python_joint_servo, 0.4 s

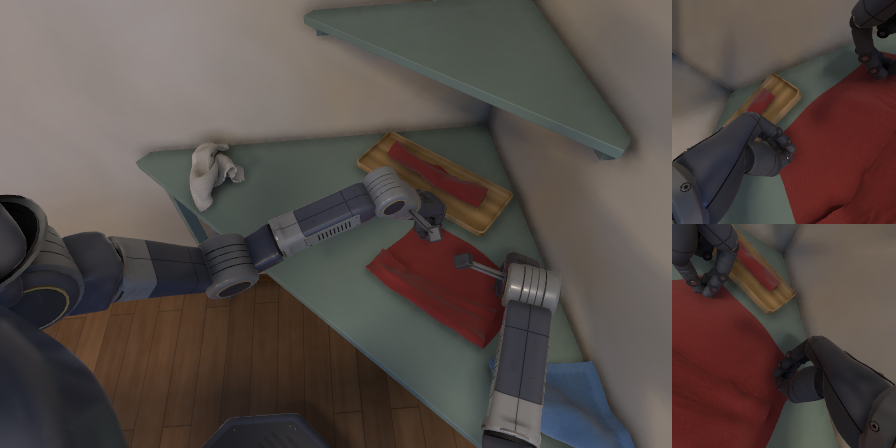R joints 31 49 -59 67 34 -60 10, 640 -179 23, -1 0 -100, 98 22 -1, 0, tips 16 42 123, 24 53 126, 7 52 124, -10 41 58, -22 41 53. L joints -8 46 -23 54 7 -62 16, 654 17 23, -1 0 -100, -98 20 1, 0, tips 16 -46 123, 25 -53 126, 6 -51 124, -10 -41 58, -22 -40 54. Torso joints 553. Base. Camera 163 -210 776, 41 42 -81, 67 -74 -5
right.servo_j([0.539, 0.856, -1.033, 1.163, 0.600, -1.039, 0.181])
right.gripper.move(0.000)
right.move_thumb(0.016, 0.042, 0.123)
right.move_index(0.024, 0.053, 0.126)
right.move_middle(0.007, 0.052, 0.124)
right.move_ring(-0.010, 0.041, 0.058)
right.move_little(-0.022, 0.041, 0.053)
left.servo_j([-0.132, 0.809, -0.402, 0.945, 0.123, -1.090, 0.283])
left.gripper.move(0.000)
left.move_thumb(0.016, -0.046, 0.123)
left.move_index(0.025, -0.053, 0.126)
left.move_middle(0.006, -0.051, 0.124)
left.move_ring(-0.010, -0.041, 0.058)
left.move_little(-0.022, -0.040, 0.054)
torso.move(0.553)
base.move(0.000, 0.000, 0.000)

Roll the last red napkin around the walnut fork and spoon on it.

right.servo_j([0.513, 0.879, -1.021, 1.117, 0.616, -1.023, 0.169])
right.gripper.move(0.048)
right.move_thumb(0.015, 0.015, 0.125)
right.move_index(0.024, 0.078, 0.126)
right.move_middle(0.006, 0.079, 0.126)
right.move_ring(-0.010, 0.040, 0.066)
right.move_little(-0.022, 0.040, 0.059)
left.servo_j([-0.137, 0.837, -0.396, 0.903, 0.132, -1.075, 0.275])
left.gripper.move(0.049)
left.move_thumb(0.015, -0.015, 0.125)
left.move_index(0.023, -0.079, 0.125)
left.move_middle(0.006, -0.079, 0.125)
left.move_ring(-0.010, -0.040, 0.066)
left.move_little(-0.021, -0.039, 0.058)
